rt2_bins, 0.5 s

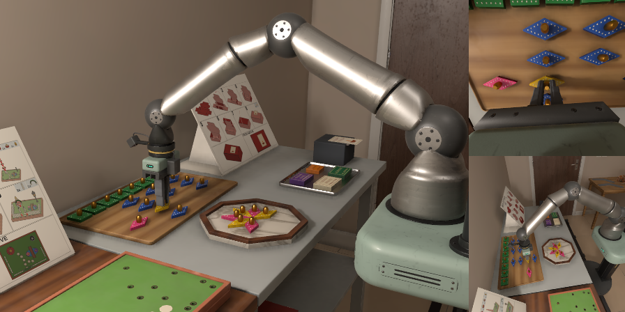R 670 61 36, 1 0 -100, 11 -99 0, 12. Camera -93 1085 526, 46 -84 -28, -88 -48 1

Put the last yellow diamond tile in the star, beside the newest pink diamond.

0 88 123 155 128 128 176 255
